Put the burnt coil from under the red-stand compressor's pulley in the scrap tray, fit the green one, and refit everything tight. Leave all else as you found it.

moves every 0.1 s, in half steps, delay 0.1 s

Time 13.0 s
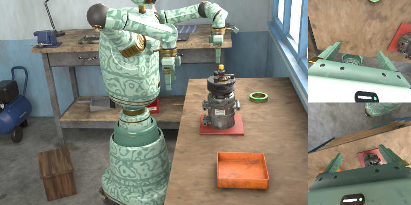C523 R512643633500600499520501598110e446562617 L575645715500600501481500402110e569593787

hold
R497492501 L497492501e494472499
R497478501e495490493 L497476501e482432499
R497464501e495482488 L497462501e474414497
R497464501e498474487 L498460499e474422497
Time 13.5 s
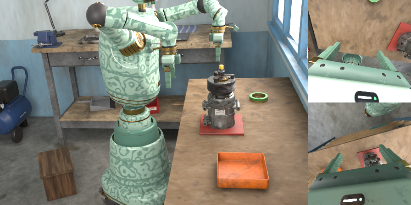C523 R511638633500600499520501598110e445560616 L574640715500600501481501402110e565581787

R500472500e502478489 L500472500e481444496
Le489470498
L502500501
R502500501
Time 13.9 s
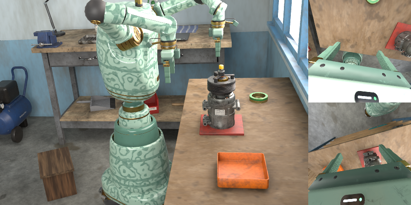C523 R512635633500600499520501598110e446557614 L574637715500600501481501402110e563574786

hold
hold
hold
hold
L500500504 B500498500
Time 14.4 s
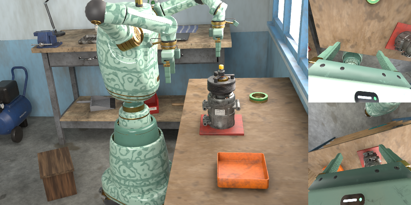C523 R512635633500600499520501598110e446557614 L575637715500600501481501402110e563574786

L500500507 B500497499
L502498508 B500496499
L502498513 B500495499
L503498515 B500494499
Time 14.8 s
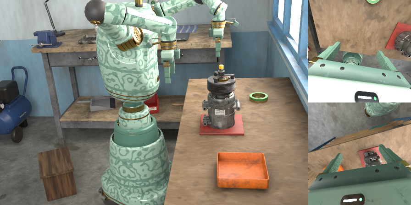C523 R511635631500600499520501598110e445557613 L575637715500600501480501402110e563574786

L503500515 B499493499
L502500517500498500500 B499492499
L501498522 B500491498
L505498524 B500490498
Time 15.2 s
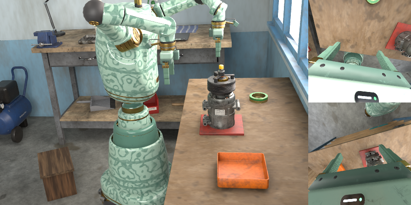C523 R510635628500600499520501598110e444557609 L574637715500600500481500402110e562573786

L507500525 B500489498
L505498528 B500488498
L504498530500498500500 B499487498
L505500531 B499486498
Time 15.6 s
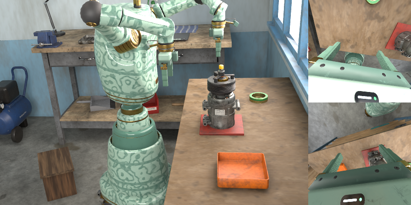C523 R508635623500600499521501598110e442557604 L575637715500600500480500402110e562573786

L507498532 B499486497
L507498532 B500485497
L508500535 B500485497
L507500536500498500500 B499484497
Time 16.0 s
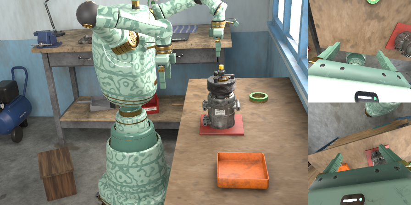C523 R506635616500600499522501598110e439557598 L575637715500600500480500402110e560574786

L506498538 B499484497
L504498537 B500484498
L509500537 B500483497
L509500537500498500500 B499483497
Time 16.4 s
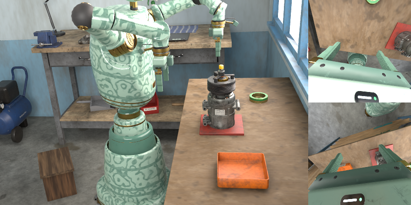C523 R503635609500600499522501597110e436557591 L575637715500600500480500402110e558574786

L506498538 B499483497
L505498540 B499483497
L508500539502498501500 B499483497
L509500537 B500484497
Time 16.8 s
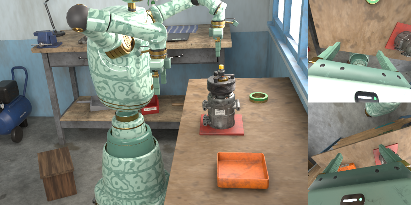C523 R500635601500600499523501597110e433557584 L574637715500600500481500402110e555575785

L507500536 B500484497
L507500536500498500500 B499484497
L506498534 B499484497
L504498533 B500485497
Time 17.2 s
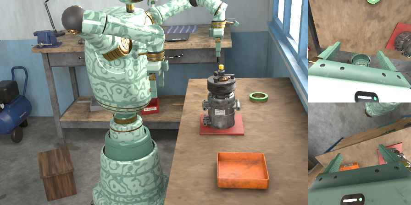C523 R497635594500600499524501597110e430557578 L575637715499600500481500402110e552576784

L506500534 B500486498
L507500532 B499486498
L505498531501498498500 B499487498
L503498527 B500488498
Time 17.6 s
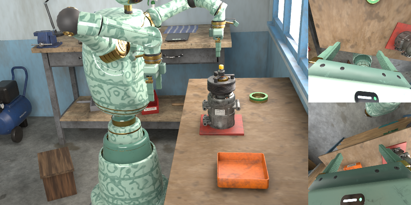C523 R495635588500600499525501597110e427557572 L574637715499600500480500402110e549577783

L506500526 B500488498
L507500525 B500489498
L504498521 B499491498
L502498520500498500500 B499492498
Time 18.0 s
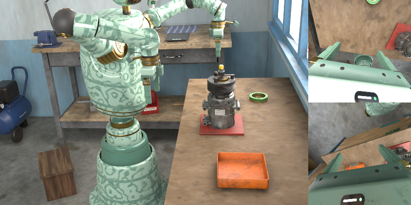C523 R493635582500600499526501597110e425557568 L575637715500600501481501402110e546578782

L501500519 B500492499
L503500515 B500493499
L503500511 B500494499
L501500510 B500496499
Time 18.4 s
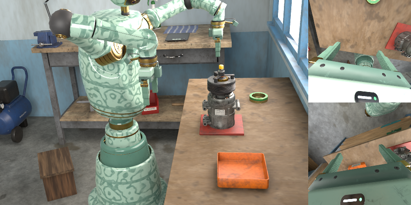C523 R491635579500600499526501597110e424557565 L575637715500600501481501402110e545578781

L500498507 B500497499
L501500505
B500499500
hold
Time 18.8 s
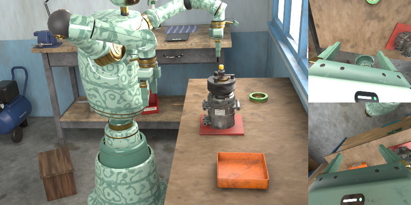C523 R491635578500600499526501597110e424557564 L575637715500600501481501402110e544579780

hold
hold
hold
R503498506504504498500
R508498514510510494500e495506497
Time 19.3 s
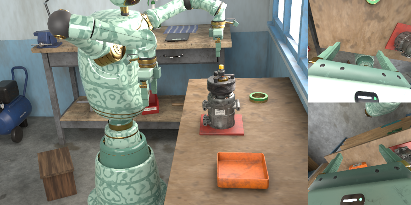C523 R491635578501600500527500596110e423557564 L575637715500600501481501402110e544579780

R511498520514516492500e494508499
R518494529519522490500e491512495
R524490535526528487500e490516494
R530484540531534486500e487518495
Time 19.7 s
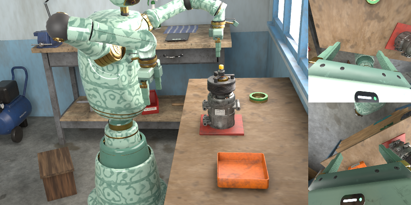C523 R495633584510599514542483589110e422560563 L575637715500600501481501402110e544579780

R536478546537540484500e486524492
R543470550543544485500e485528489
R550458550552550486500e485530489
R555446548560554488500e485534489
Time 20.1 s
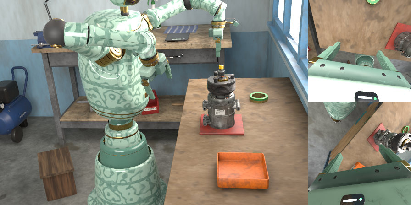C523 R505627595530588538564452560110e419565561 L575637715500600501481501402110e544579780

R562432545566556490500e486536488
R565420540574560492500
R565406531584562498500
R564396516593560503500
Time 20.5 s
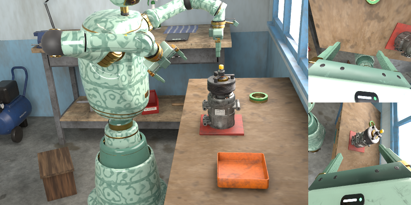C523 R518610603557557559574433494110e416573558 L574637715500600501481501402110e544579780

R565390498598558506500
R563388483607554511500
R558388467615550517500
R557396450620544523500e517550482
